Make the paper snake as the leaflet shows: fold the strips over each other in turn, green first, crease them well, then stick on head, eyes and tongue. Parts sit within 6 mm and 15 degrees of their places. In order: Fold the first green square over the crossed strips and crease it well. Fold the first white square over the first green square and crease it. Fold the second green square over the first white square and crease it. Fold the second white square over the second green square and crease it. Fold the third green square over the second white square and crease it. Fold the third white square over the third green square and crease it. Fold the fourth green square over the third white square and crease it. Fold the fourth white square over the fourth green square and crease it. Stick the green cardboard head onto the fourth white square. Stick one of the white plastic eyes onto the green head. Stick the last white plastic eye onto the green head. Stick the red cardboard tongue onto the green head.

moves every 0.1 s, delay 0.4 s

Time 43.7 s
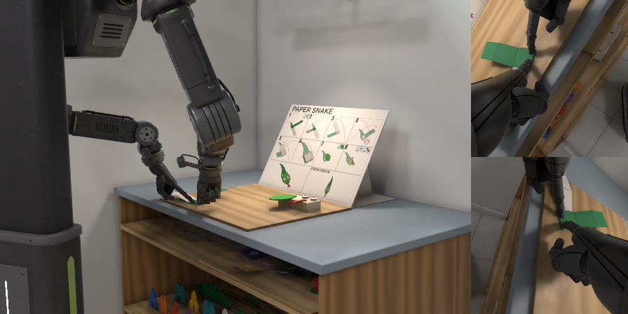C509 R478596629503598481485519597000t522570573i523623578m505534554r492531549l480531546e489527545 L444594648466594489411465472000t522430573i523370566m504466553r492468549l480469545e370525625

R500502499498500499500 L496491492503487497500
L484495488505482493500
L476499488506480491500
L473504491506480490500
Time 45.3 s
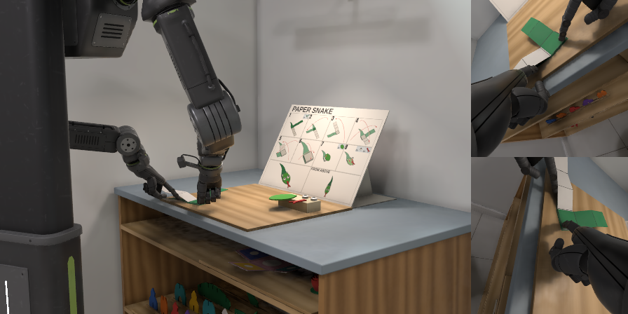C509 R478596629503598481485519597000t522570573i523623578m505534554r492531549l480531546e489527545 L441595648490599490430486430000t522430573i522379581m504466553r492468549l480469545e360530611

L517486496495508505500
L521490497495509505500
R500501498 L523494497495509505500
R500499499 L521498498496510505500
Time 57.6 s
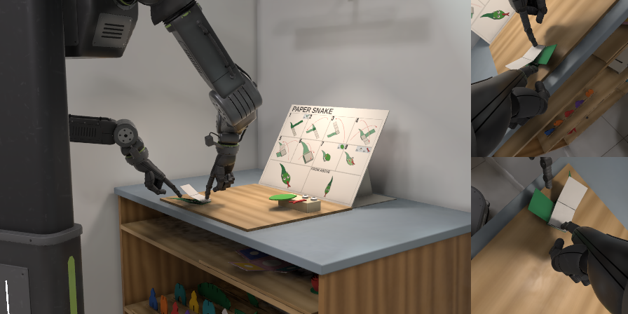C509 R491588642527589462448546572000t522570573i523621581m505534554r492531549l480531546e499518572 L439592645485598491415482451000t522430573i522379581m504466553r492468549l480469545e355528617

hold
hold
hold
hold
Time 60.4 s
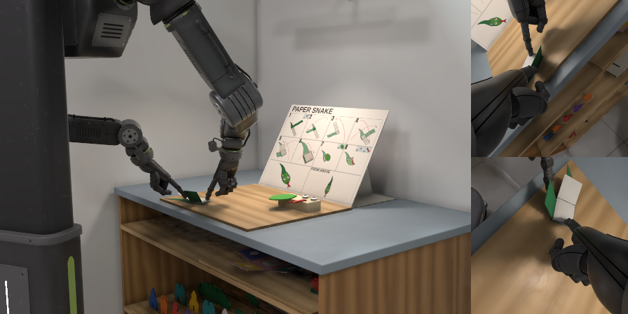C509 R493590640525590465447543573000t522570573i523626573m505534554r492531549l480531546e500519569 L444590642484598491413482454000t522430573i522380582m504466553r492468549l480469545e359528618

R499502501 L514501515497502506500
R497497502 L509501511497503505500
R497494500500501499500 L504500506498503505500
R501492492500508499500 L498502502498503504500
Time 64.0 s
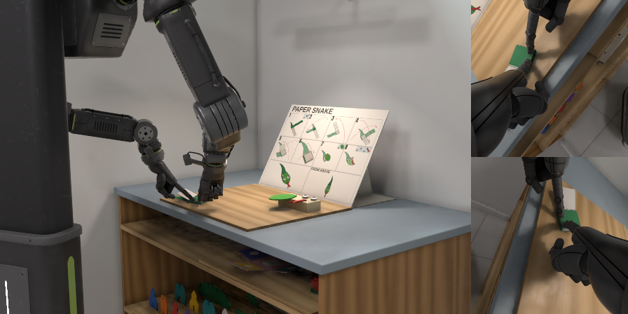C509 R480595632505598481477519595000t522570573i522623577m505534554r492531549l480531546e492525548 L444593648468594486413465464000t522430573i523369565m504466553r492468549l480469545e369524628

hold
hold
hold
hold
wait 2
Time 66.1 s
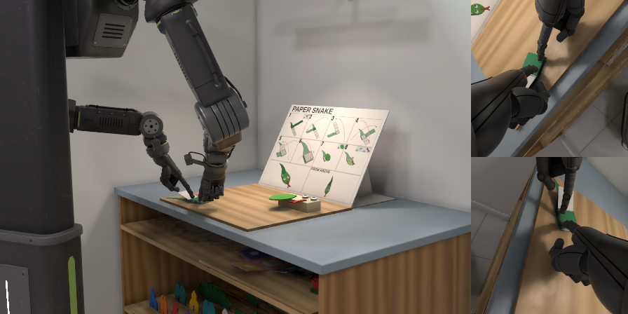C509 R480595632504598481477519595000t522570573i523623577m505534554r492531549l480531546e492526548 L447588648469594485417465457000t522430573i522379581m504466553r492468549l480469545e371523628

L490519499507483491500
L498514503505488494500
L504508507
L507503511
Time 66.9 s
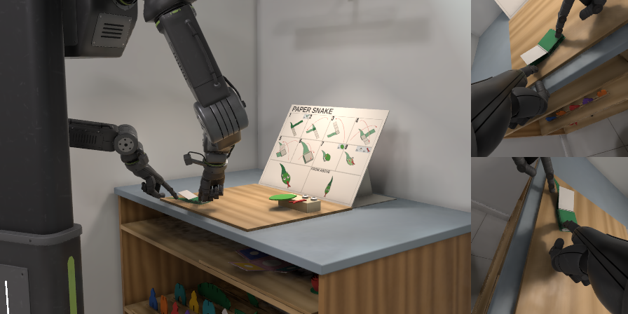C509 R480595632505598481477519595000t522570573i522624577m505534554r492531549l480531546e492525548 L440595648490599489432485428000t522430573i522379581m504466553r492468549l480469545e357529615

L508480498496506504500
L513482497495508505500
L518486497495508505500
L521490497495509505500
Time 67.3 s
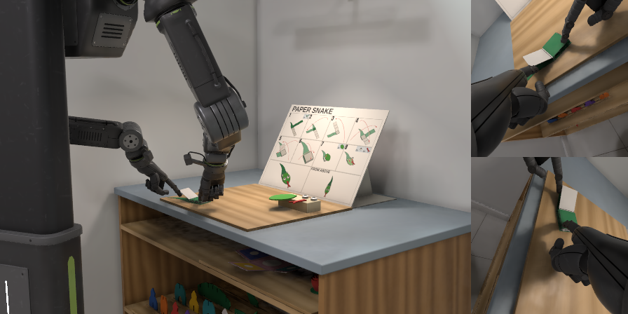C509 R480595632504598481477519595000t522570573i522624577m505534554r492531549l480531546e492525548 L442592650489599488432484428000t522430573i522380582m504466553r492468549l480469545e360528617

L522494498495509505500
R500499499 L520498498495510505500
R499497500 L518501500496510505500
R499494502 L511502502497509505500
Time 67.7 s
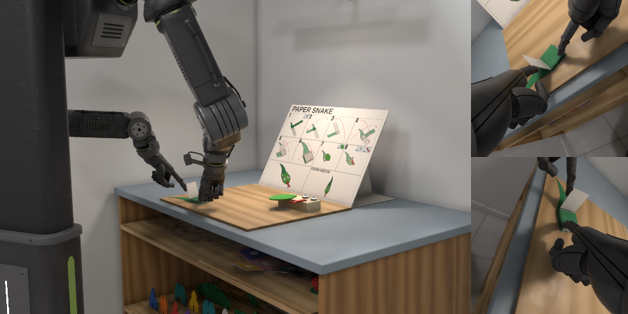C509 R480595632505598481477519595000t522570573i522624577m505534554r492531549l480531546e492525548 L446587649482597485427477435000t522430573i522380582m504466553r492468549l480469545e364527621

R498492501 L503501504497509504500
R496491492 L496502504497509504500
R494490483 L491503505498509503500
R495490480500499500500 L487505505498508503500e496495511
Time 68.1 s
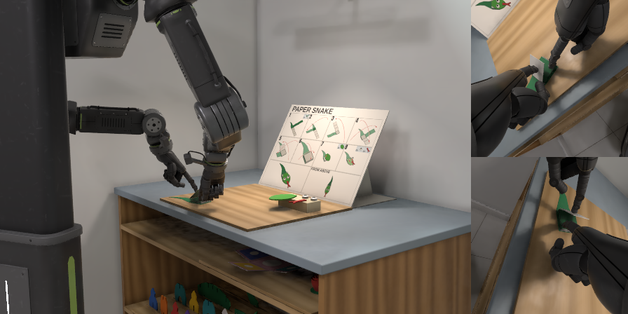C509 R480594632505598481477520595000t522570573i522623578m505534554r492531549l480531546e492525548 L452586649476595482423470444000t522430573i522380582m504466553r492468549l480469545e373525625

R498489483500498500500 L485504506499507503500
R502489486500497500500 L487503506499505503500
R503489489500497500500 L491503503
R503491491499497500500 L492507500499501501500
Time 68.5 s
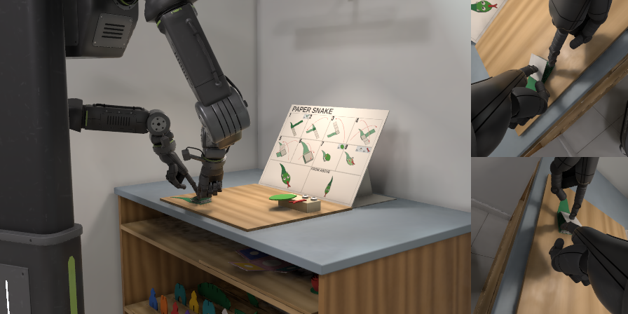C509 R479591630505598480477521595000t522570573i522620581m505534554r492531549l480531546e493525546 L452587651468593482419464455000t522430573i522379581m504466553r492468549l480469545e376523627

R502493494499497500500 L490511497
L487516494
R500497499500498500500 L486518493
L488516495
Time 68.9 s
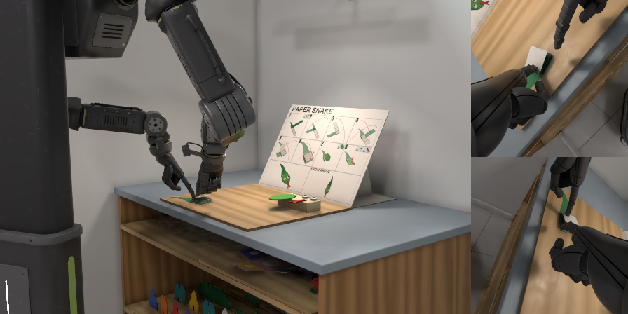C509 R479588626506598480474520594000t522570573i522620581m505534554r492531549l480531546e495523541 L448588652465592483417461459000t522430573i523379580m504466553r492468549l480469545e374522630

L492512497
hold
hold
hold
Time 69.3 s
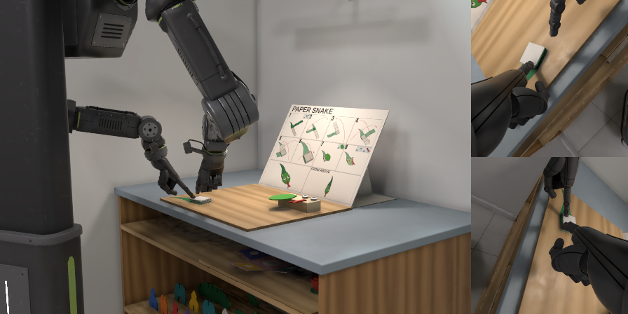C509 R480586624506598480472521594000t522570573i522620581m505534554r492531549l480531546e497522540 L445592651467593484416464459000t522430573i523371569m504466553r492468549l480469545e371523629

Rt500500499
Rt499496507i498496505m500500501
Rt495476525i495487513m500501503r500501501
Rt492448533i492480517m501501505r500501503l501500502
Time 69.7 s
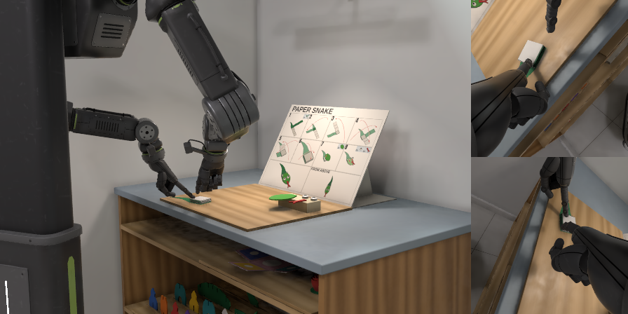C509 R480586624506598480471521593000t522570573i522620581m505534554r492531549l480531546e497522540 L444593651469594484416465459000t522430573i524370566m504466553r492468549l480469545e369523628

Rt493435523i493474517m501502507r500501504l501501503
Rt495443507i496480511m500502506r500501504l502501503
Rt497464497r500502503l501501503
Rt499483496r500501502
hold
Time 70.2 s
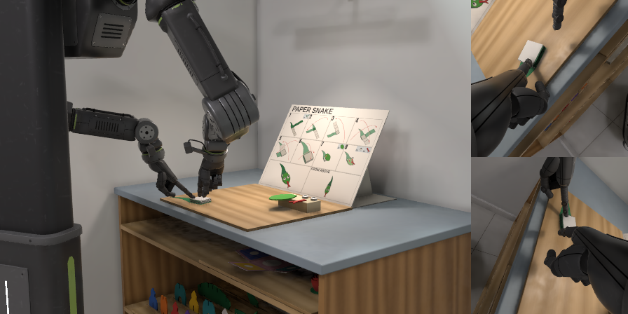C509 R480586624506598480471521593003t519558590i519613590m505534555r492532550l480531546e497522540 L444593651469594484415465459000t522430573i524370566m504466553r492468549l480469545e369523628

R500500500500501500500t500504501i500498501
R502498500501504500500t499509501i499492501
R506496501503510501500i499490501
R512493502506520501500t500505500i500494500
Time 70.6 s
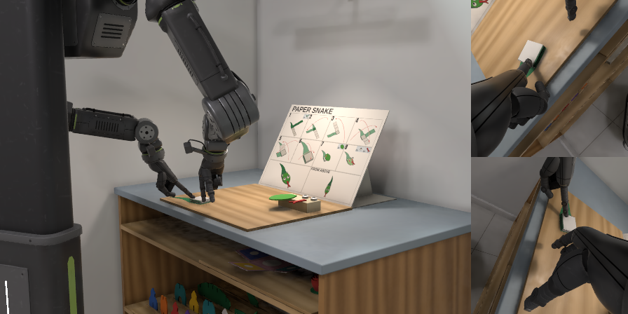C509 R480586624506598480471521593058t513492604i513589604m505536562r492534555l482532550e497522540 L444593651469594484415465459000t522430573i524370566m504466553r492468549l480469545e369523628

R518490503509529502500t500504501i500495501
R521488504511535502500t501514501i501486501m500500498r500501498l501500498
R523488504511537502500t500501500i500499500m501500500r500500501l501500500
R524490504511538502500t500497499i500504499r500500501
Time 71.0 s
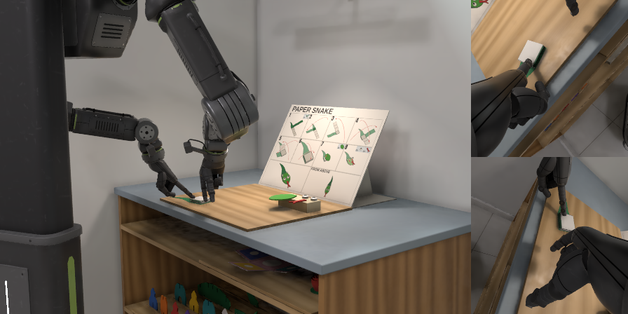C509 R481586624505598481475520595048t512498605i513581605m505536562r492533555l482533550e497522539 L444593651469594484415465459000t522430573i524370566m504466553r492468549l480469545e369523628

R524491503511539501500m500500501l500500501
R523492503512539501500
R523494503511539501500 L497505499
R523495503511539501500e459509504 L501501500
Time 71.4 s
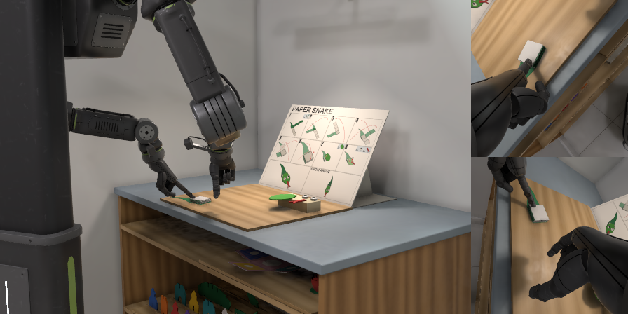C509 R487582626497600491510509599034t513507606i513571606m505536561r492534554l482533549e490524533 L444593651469594484416465459000t522430573i524370566m504466553r492468549l480469545e369523628

R522496503511539501500e472506507 L504498502
R522497504511539501500e484504509 L505498504499502502500
R522497504512539501500e490504512 L504500505501505498500
R522498505512539502500e495504515 L502503505503507495500
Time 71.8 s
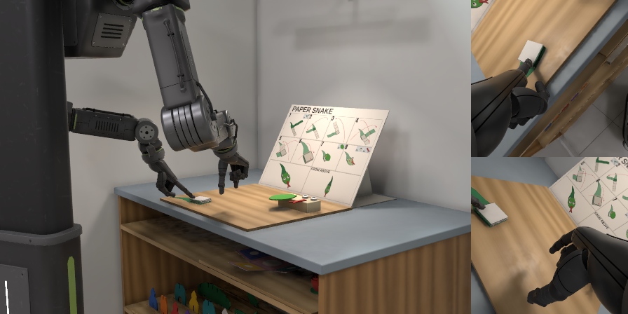C509 R495579627494600507552497585044t513501604i513578605m505536562r492534556l482533550e475529531 L444593651469594484416465459000t522430573i524370566m504466553r492468549l480469545e369523628

R521498505512539501500e500503518 L501504505503508495500
R521499505511539501500e505503521 L500504504502505496500
R521499505512539501500e507503525 L499503502501503499500
R521500505512539502500e499503529 L499502500
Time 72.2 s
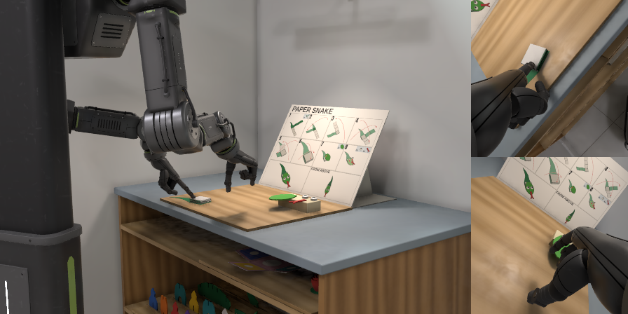C509 R503578629498598521584490553044t513500604i513578605m505536562r492534556l482533550e468530533 L446592652470594485414467461000t522430573i523374574m504466553r492468549l480469545e370523629

R521501505512539502500e488504534
R521504505511539502500e482503540
R519506505511539502500e482501543
R519508505511539502500e486498546
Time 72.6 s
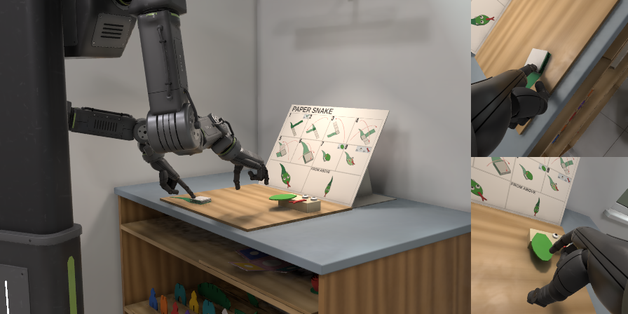C509 R510578631509594532599488510044t513500604i513578605m505536562r492534556l482533550e469531540 L447592654476597490410474466000t522430573i523377578m504466553r492468549l480469545e368523629

R519508505510537502500e492496546
R515507504508530501500e500495538
R510505503506522501500e504495527
R506503501
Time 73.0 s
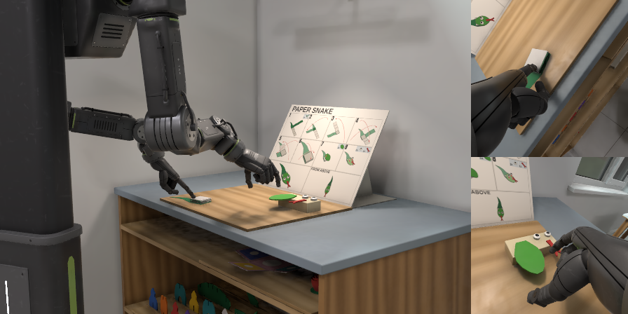C509 R518579633523590538593492464044t513500604i513578605m505536562r492534556l482533550e465532552 L447592654475597491409474467000t522430573i523377578m504466553r492468549l480469545e368523629

hold
hold
R500499500500501500500
hold
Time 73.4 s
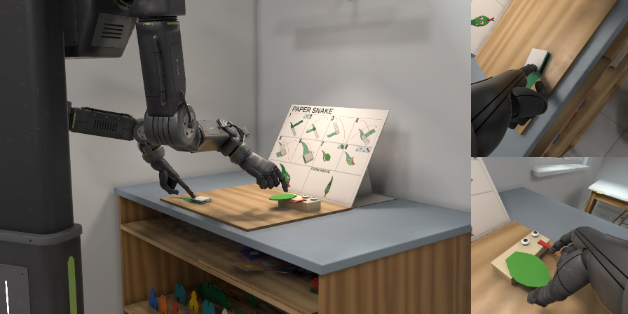C509 R524581634535586537574499432044t513500604i513578605m505536562r492534556l482533550e464531565 L447592654475597491409474467000t522430573i523377578m504466553r492468549l480469545e368523629

hold
R500503501
R500507503
R502513506
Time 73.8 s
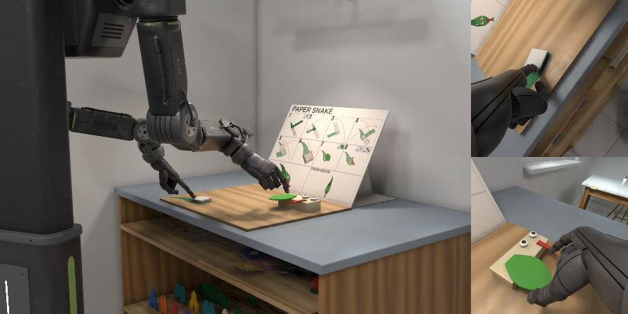C509 R525582634537586536570500429044t513500604i513578605m505536562r492534556l482533550e465531566 L447592654475596491409474467000t522430573i523377578m504466553r492468549l480469545e368523629

R504516508
R505514507499499499500
R504510504
R504505503
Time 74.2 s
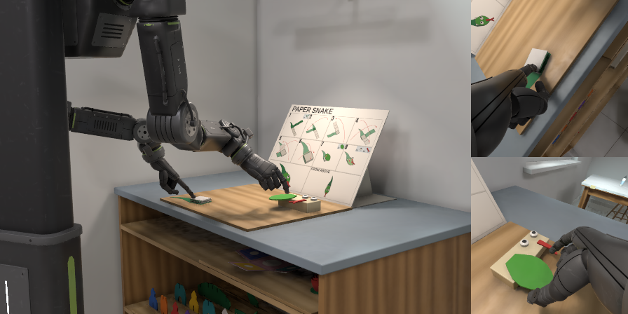C509 R525582635537586536570500429044t513500604i513578605m505536562r492534556l482533550e465530567 L447592654475596491409474467000t522430573i523377578m504466553r492468549l480469545e368523629

R505502503500500500500
hold
hold
hold
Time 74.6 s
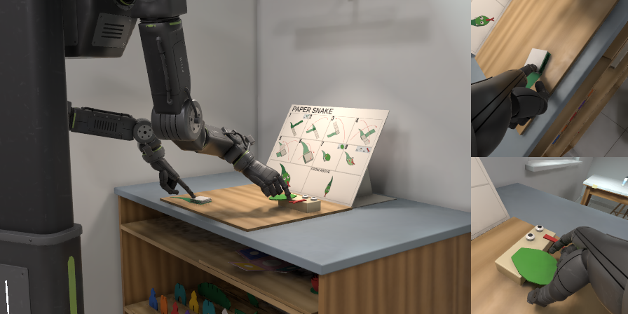C509 R527587637537586535570499429044t513500604i513578605m505536562r492534556l482533550e467529571 L447592654475596491409474467000t522430573i523377578m504466553r492468549l480469545e368523629

hold
Rt500503500i500496500
Rt500505500i500494500
Rt500505500i500494500
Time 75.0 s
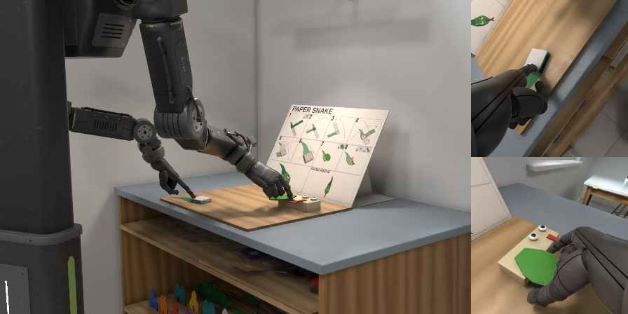C509 R528588638537586535570499429044t513500604i513578605m505536562r492534556l482533550e468529573 L447592654475596491409474467000t522430573i523377578m504466553r492468549l480469545e368523629

Rt500504500i500499500
Rt500504500
R499499500
Rt500503500
Rt500501500i500495500
Rt500505500i500490500m500500499r500500498l500500498
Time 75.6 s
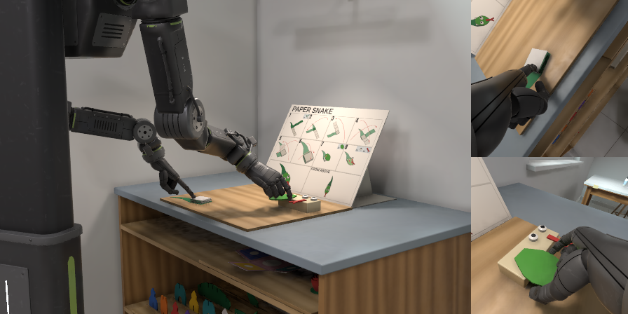C509 R528588638537586535570499429037t513507604i513575605m505536562r492534556l482533550e468529573 L447592654475596491409474467000t522430573i523377578m504466553r492468549l480469545e368523629

Rt501509500i501486500m500500497
Rt501509499i501486500r500500497l501500498
R499499500t501511499i501485500m500500497l501501498
Ri501485499m500500497r500500498
Rr500500498l500500498
Rm500500497r500500498l500500498
Rr500500498
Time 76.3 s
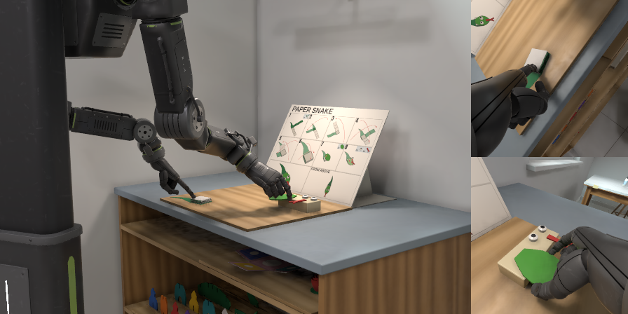C509 R528588638537586535570499429032t513511604i513573605m505537560r492534553l482533548e468529573 L447592654475596491410474467000t522430573i523377578m504466553r492468549l480469545e368523629

hold
Rm500500498r500500498l500500498
hold
hold
Rm500501499r500501499l500501499
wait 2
R499495500
R499491500r499501499l500501499
R499487499
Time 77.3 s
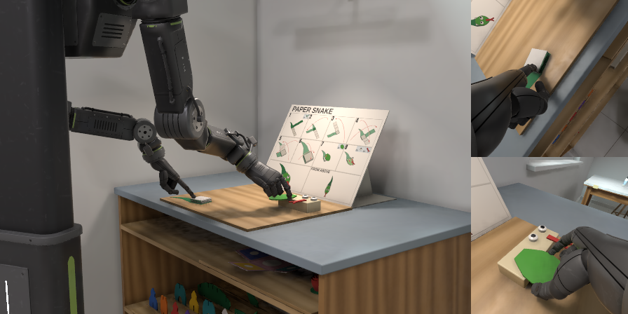C509 R528588638537586535570499429032t513511605i513573605m505537553r492534548l482534543e468529573 L447592654475596491410474467000t522430573i523377578m504466553r492468549l480469545e368523629

R499485499500499500500
R496487500500496500500
R490490502500490500500t501513498i501487499r500501500
R480491504500480500500t500509499i500490499
R471490506500470500500t500507500i500493500l500500501
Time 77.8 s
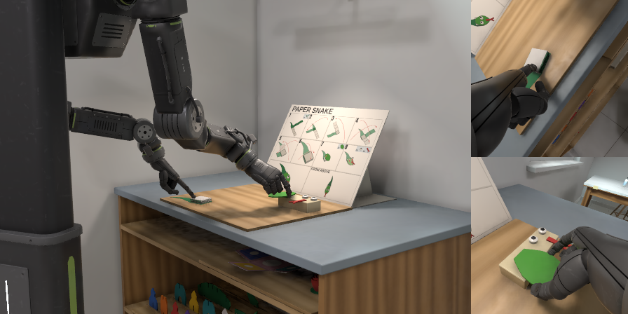C509 R528586638537586535570499429033t513510605i513572605m505538553r491535547l482535543e468529572 L447592654475596491409474467000t522430573i523377578m504466553r492468549l480469545e368523629

R465492508500463500500t500505500i500495500m500500501r500500501l501499502e501507457
R462494509501460500500t500504500i500496500m500500503r500499502e514504456
R461497509501460500500t500503500i500497500m500499504r500499503l501499503e531499459
R460499510501459500500t500502500m500499504r500499503e536496464
